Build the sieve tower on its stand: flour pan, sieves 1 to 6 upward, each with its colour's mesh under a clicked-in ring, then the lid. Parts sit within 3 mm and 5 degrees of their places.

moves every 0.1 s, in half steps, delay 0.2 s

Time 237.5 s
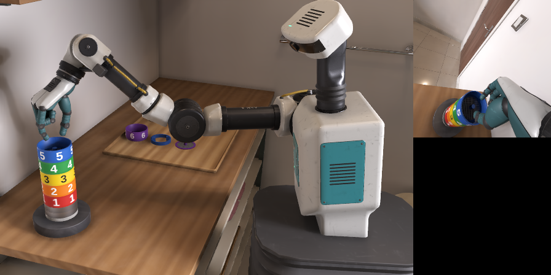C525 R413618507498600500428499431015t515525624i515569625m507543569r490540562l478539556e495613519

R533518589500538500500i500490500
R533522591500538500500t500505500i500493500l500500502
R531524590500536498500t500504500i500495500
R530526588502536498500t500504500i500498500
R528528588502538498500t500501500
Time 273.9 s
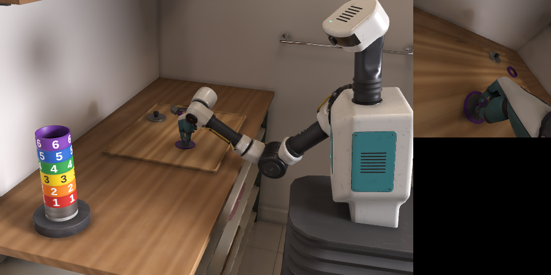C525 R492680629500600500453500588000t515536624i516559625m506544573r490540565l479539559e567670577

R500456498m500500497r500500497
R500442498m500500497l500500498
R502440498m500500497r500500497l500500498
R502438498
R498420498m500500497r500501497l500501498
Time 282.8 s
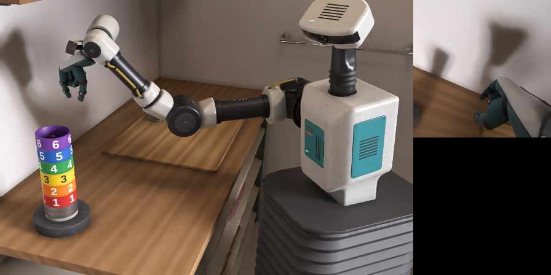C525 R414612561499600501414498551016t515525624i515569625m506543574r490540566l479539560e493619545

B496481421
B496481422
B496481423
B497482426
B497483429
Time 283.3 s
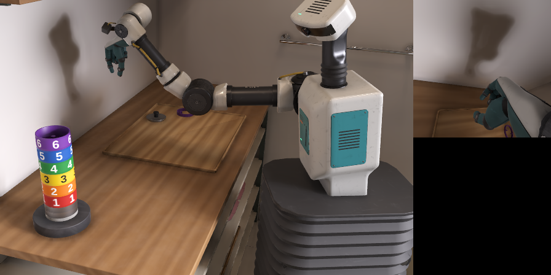C525 R438612631498600501435498576016t515525624i515569625m506543574r490540566l479539560e509619594

B497484436
B498485443
B498488451
B498490458
B499492468
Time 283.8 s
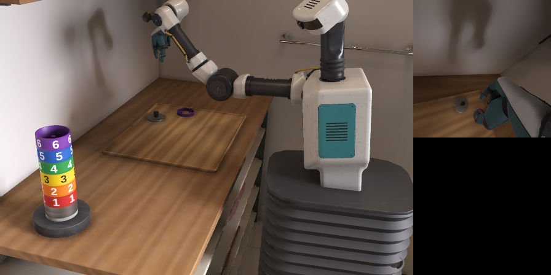C525 R470611676499600502455498590016t515525624i515569625m506543574r490540566l479539560e529619622

B500495479
B500497489
hold
hold
hold
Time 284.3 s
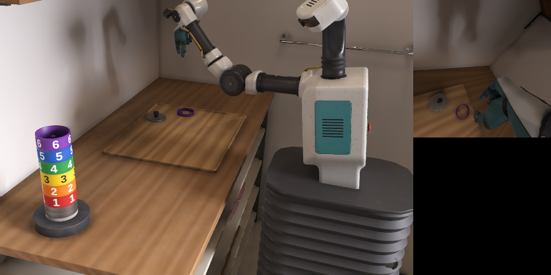C525 R484612691499600502464498593016t515525624i515569625m506543574r490540566l479539560e536619630

hold
hold
R512492520500496500500t500510500i500495500
R521492541500490500500
R529510556500486500500t500504500i500494500
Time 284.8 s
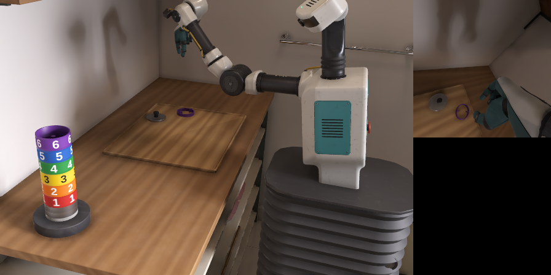C525 R484612691499600502463498593016t515525624i515569625m506543574r490540566l479539560e537618631

R531540560500484500500t500503500i500494500
R524568549500484500500t500501500i500498500
R518586532500484500500t501507498i501494498m500500499r500500499l500500499
R512594518500482500500t500502499i500496499m500501500r500499500l500500499
R508594513500482500500t500506498i501492498m500500498r500500499
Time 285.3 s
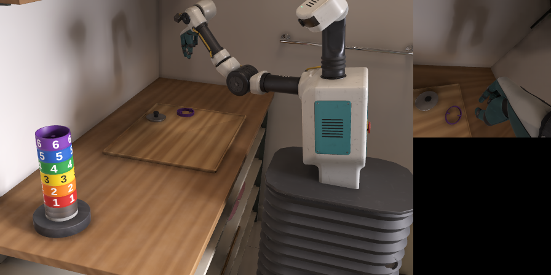C525 R491620705499600501452498588004t515533624i515561626m506543574r490540566l479539560e544624640

R507596511498482500500t501508498i502489497m500500497r500500497l501500497
R507598509498484500500t500496501i500503501m500500501r500500501l500500501
R507596509500484500500t500499500i500501500m500500501r500500501l500500501
R507592509500484500500t500495502i499506502m500500502r500500502
R505574505500486500500t500498501m500500501
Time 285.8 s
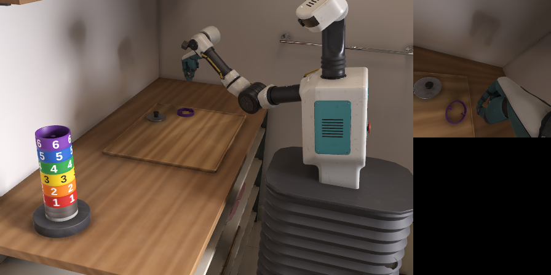C525 R493650710500600500437500578000t515538623i517555624m506543573r490540565l479539558e559645644

R504556502500490500500
R502534498
R502520496
R500508498
R500504498
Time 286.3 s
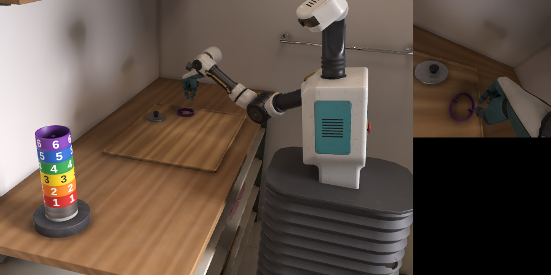C525 R494667711500600500430500572001t515535624i516558625m506544574r490540566l479539559e565651644

hold
R502498496
hold
hold
hold
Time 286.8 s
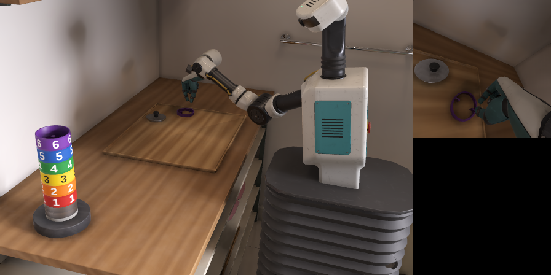C525 R494668711500600500431500572001t515535624i516558625m506544574r490540566l479539559e565652644

R500518498500502500500
R502540496500504500500
R502544496500504500500
R502534498
R502524498
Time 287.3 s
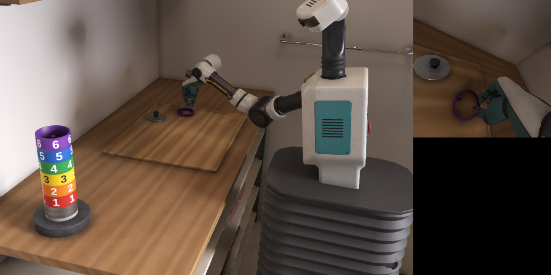C525 R494675711500600500432500573001t515535624i516558625m506544574r490540566l479539559e566654643

R502516498
R504506500
R506500503t500504500i500495500
R508496503
Rt500504500i501495500
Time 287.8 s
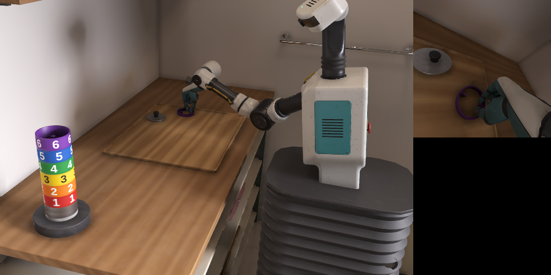C525 R494680711500600500432500574001t515535624i516558626m506544574r490540566l479539559e567656642

Rt500504500i501496500
R502494496t500503499i501495498m500500499
R502486498t500507497i501491496m500500497r500501498l500501498
R502476498t501509496i502490495r500500497l501500497
R500456498i501491497m500500497l501501497
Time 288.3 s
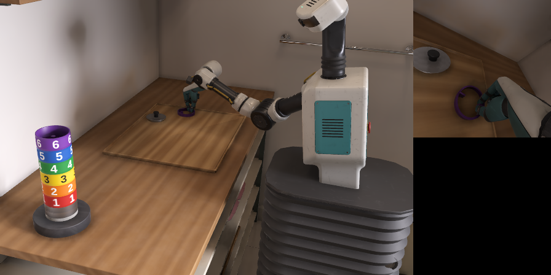C525 R495679712500600500432500574000t515538624i517553625m506544573r490540565l478539559e568656643

R500442496t501510497m500500497r500500497l501501498
R502438496m500500497r500500497l501500498
R501440494500502500500i502490496m500500497l500500498
R494428483502508500500m500500497r500500497l500500498
R486414468502516500500
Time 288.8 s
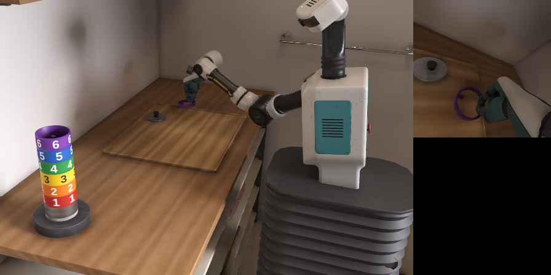C525 R495666712500600500433500574000t515539624i516553626m506544568r490540561l479540555e565651645

R480410453502518502500m500500497r500501497l500501498
R476412449502518502500
R474412446502520500500m500500497l500501498
R474414446502520500500t502509497m500501498r500501499
R475414445502520500500
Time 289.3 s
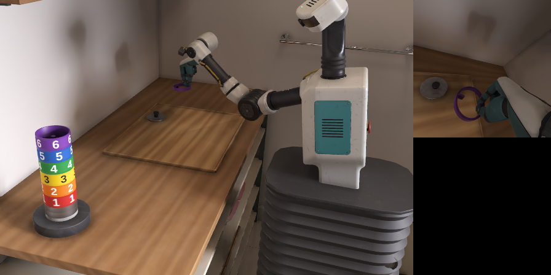C525 R489644701499600502446498584000t515539624i517553625m506544564r490541557l479541552e552643638

R475416445502520498500
R475416445502518498500r499501499
R473418442502518500500
R471422438502520500500
R468426434502520500500
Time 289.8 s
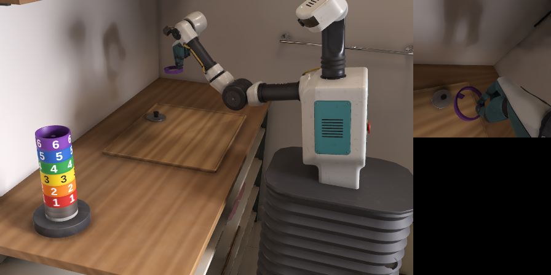C525 R481622687499600504462496592000t516539624i517553625m506545563r490542556l478541551e537629626

R465442425502518500500
R461460421504518500500
R466478429502514500500
R474492448500508500500
R486502470500504500500
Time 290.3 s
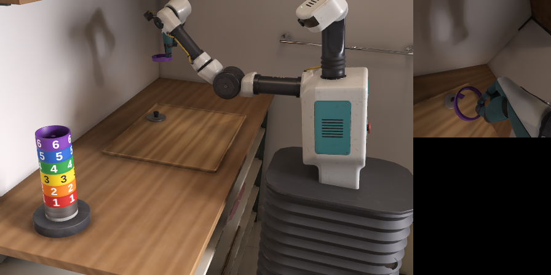C525 R471609668500600506478494597000t516539624i517553625m506545563r490542556l478541551e528615612

R496504485
R501502494
hold
hold
hold
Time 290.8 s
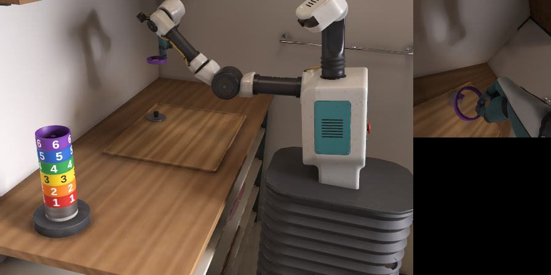C525 R469610664500600506480494598000t516539624i517553625m506545563r490542556l478541551e527615609

B500501504
B500503515
B501507532
B501510547
B501512558
B501513564
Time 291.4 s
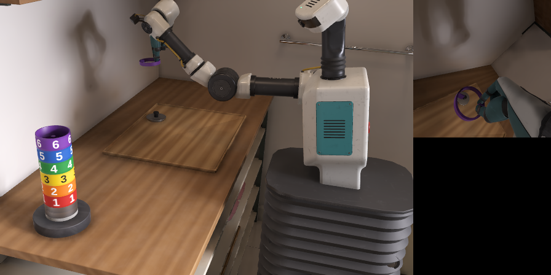C525 R460610653499600506473494596000t516539624i517553625m506545563r490542556l478541551e523615604

B501514567
B501514565
R504496498 B501512558
B501510547
B501507532
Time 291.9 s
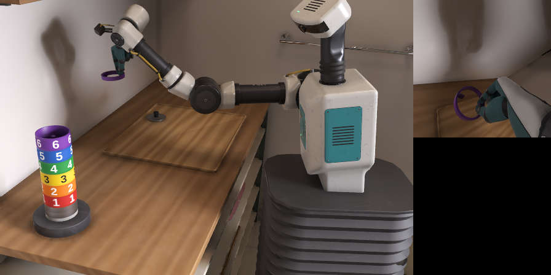C525 R433610604498600506449494586000t516539624i517553625m506545563r490542556l478541551e506615571

B500503517
B500502510
B502503518
Rt503510497i501491497r500501499 B504506534
B505510549
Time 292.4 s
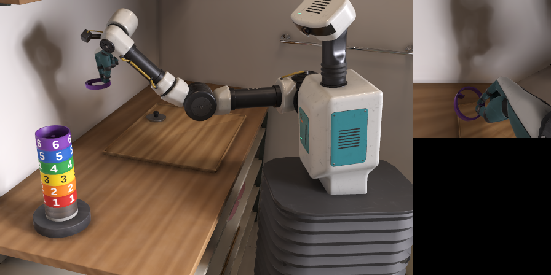C525 R428610588497600505442494581000t516539624i517553625m506545563r490542556l478541551e503615560

B506512559
B506513565
B506513567
B506512563
B505510556
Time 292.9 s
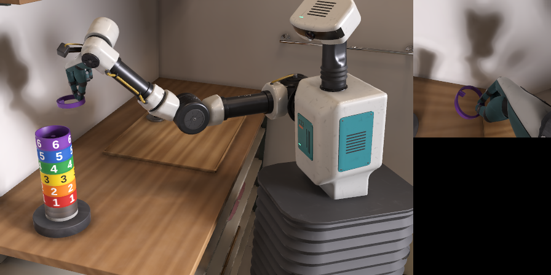C525 R416610540497600505425494566000t516540624i516554626m506545563r490543556l478541551e496615531

B504508543
B503505528
B501502511
Rt501509497
hold
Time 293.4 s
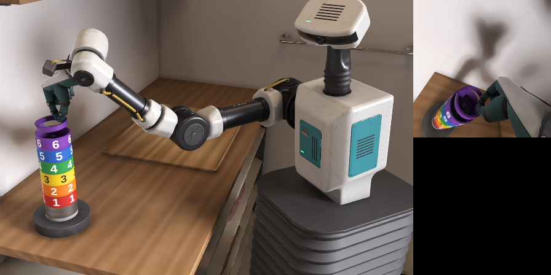C525 R415610510496600505417494555000t516540624i516554626m506545563r490543556l478541551e495615513

hold
hold
hold
hold
hold
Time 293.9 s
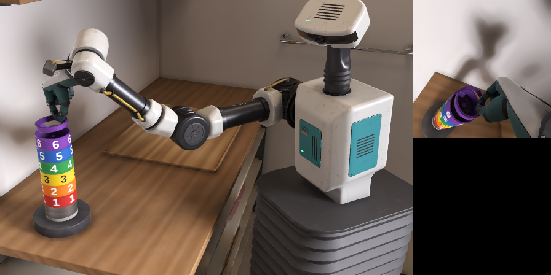C525 R415610511496600504417494555000t516540624i516554626m506545563r490543556l478541551e495615513

hold
hold
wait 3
R504506497503500506500
R507516495505500511500
R509520495503498508500
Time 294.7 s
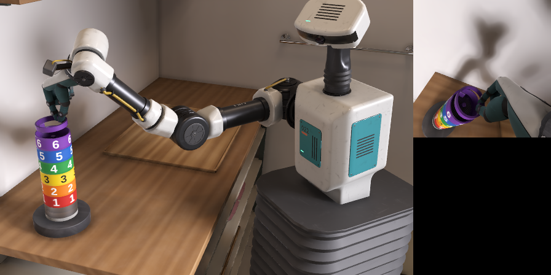C525 R415611511494600505417492555000t516540624i516554626m506545563r490543556l478541551e496617512

R506516499
R504518500
R502518500
R502518498
R504516498
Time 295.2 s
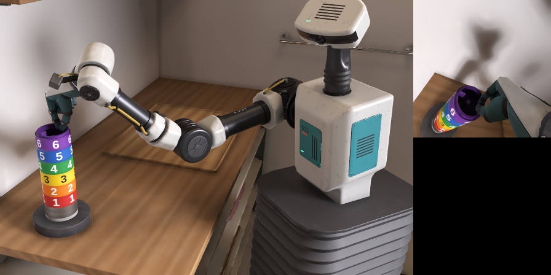C525 R416617510490599506417488554000t516540624i516554626m506545563r490543556l478541551e497625512

R504512498
R502508498
R502504498
hold
hold
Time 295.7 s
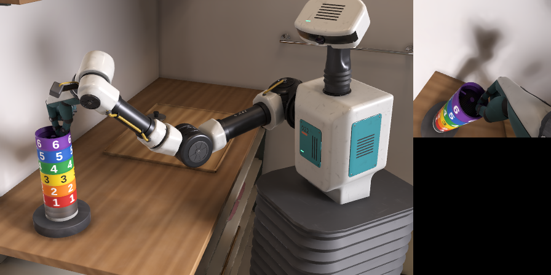C525 R416621510490599506417488554000t516540624i516554626m506545563r490543556l478541551e498627512

hold
hold
R504500500
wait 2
R502500498
Rt500506498i501492497
R502498498t500502499i500497499
Rt500499500i500501500
Rt500497500i499503500
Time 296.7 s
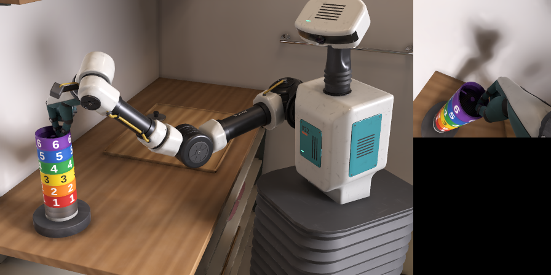C525 R416621510490599506417488554000t516539624i516554626m506545563r490543556l478541551e498628512

Rt500495500i499505500
R502496496
R501492494
R499482492t501497500
R497472492500500498500t500494500i499506499m500500502r500499502l500499502
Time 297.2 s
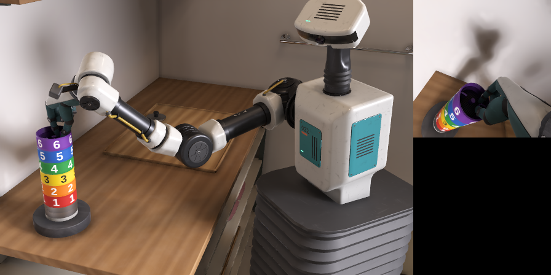C525 R415621510491599506417489554002t516535624i516559626m506545563r490543556l478541551e498627512

R488470482493492489500t500486501i500514500m500501504r500497503l501497503
R481478474488480482500m500500505r500498506l500498505
R488486482492452485500i500509500m500499506r500499504
R499494494497424494500m500499505l500500502
R502496500498408500500t499499500m500499505r500500502l501500502
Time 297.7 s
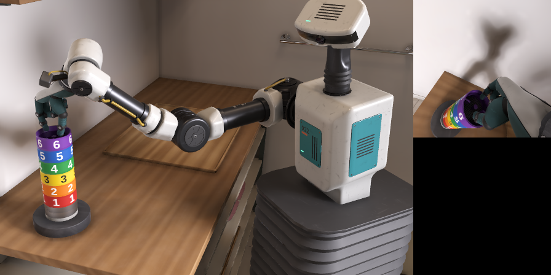C525 R412616505500600501408500539022t516521625i515573626m506545569r490540561l478539556e495616514

R504494500500406502500r500500502
R504494500500408502500m500500502r500500502l501500502
R504496498500406500500m500500501r500500502l500500502
R504496498498406500500r500500502
R502496500498412500500r500500502
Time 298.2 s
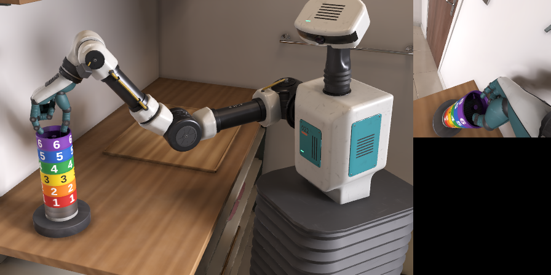C525 R412616505500600501407500463024t515520625i515574625m506544574r490541564l479539558e491621522

R502496500498434500500
R504496500498460500500
R506498499500482500500
R504496498
hold
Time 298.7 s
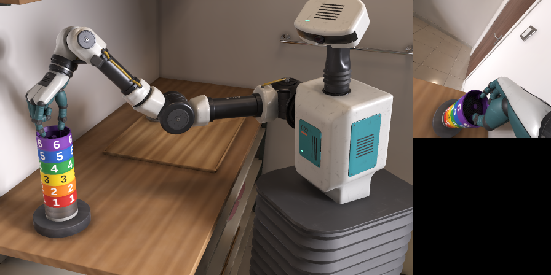C525 R412616505500600500445500416024t515520625i515574625m506544574r490541566l478539559e487612532

hold
R506498501
R508500499
R508502499
R506504499
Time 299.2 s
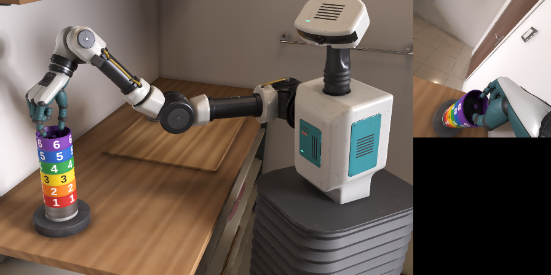C525 R412616505500600500445500416024t515520625i515574625m506544574r490541566l478539559e487613532

R504510498
R502520498
R502530498502500498500
R500538498505500495500
R500544498t501500500
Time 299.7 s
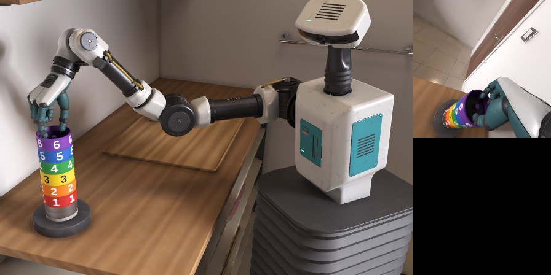C525 R413617505499600500445499417024t514520625i515574625m506544574r490541566l478539559e487615532

R500548498505498495500t502500500i500499501
hold
R498550498505500493500t502501500i501500501
Rt502502500m500500499
Rr500500499l501500499
R498546500
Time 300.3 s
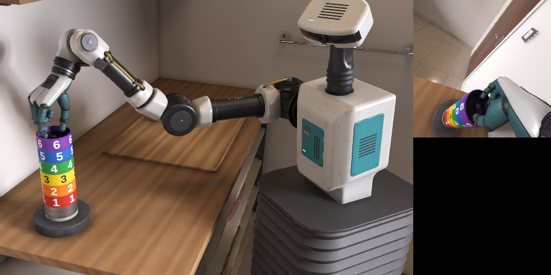C525 R413617505498600501445500417024t514520624i514574625m506544574r490541566l478539559e487615532

R500534500503498494500m500500499
R500522500500498496500t501502500
R500510498500500496500t501501500
R500500498t501499500i500501500m500500501r500500501l500500501
R502490498500500498500t500499500m500500502
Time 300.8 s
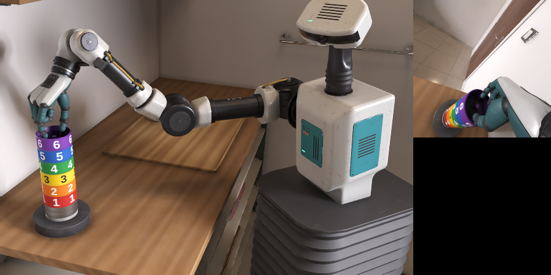C525 R413617505499600500445499416024t515520624i515574625m507544572r490540565l479539558e487615533

R506482499
R508472501
R512468503500502502500
R530468522500510500500
R547468546502520500500
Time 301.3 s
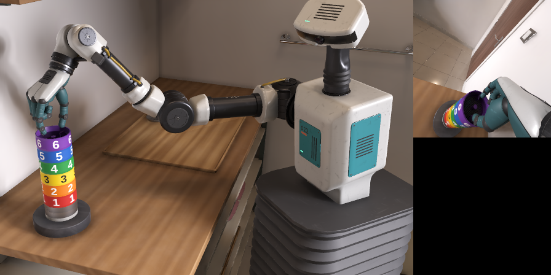C525 R413613505500600499445499417025t515519624i515575625m507544574r490540566l479539559e487611532

R532480566502524500500
R498492578500524500500t500501500
R457502571500524498500i500499500m500500499
R428512558500524498500t500500501i499500500m499500500
R426536545500524500500t500501500i500499500m500500499
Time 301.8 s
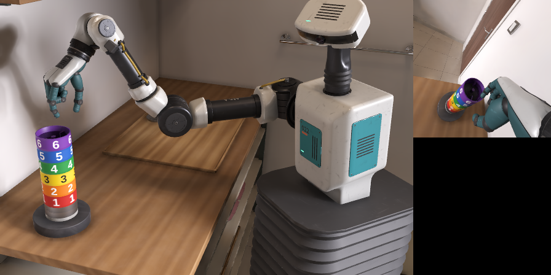C525 R415609522500600500429500430025t515520624i515575625m507544574r490540566l479539559e486616541

R439560541500524502500t500500501m500500501
R455580537502524502500t500500499
R468590534502524502500t500499500
R478596530500524500500
R485598526500524500500
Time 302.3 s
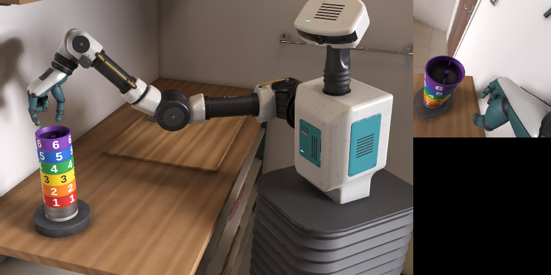C525 R400624533500600500416500445024t515520624i515574625m506544574r490540566l479539559e485616545

R487598525500516502500
R489600523t500501500
R491598525
R491594523
R494578519
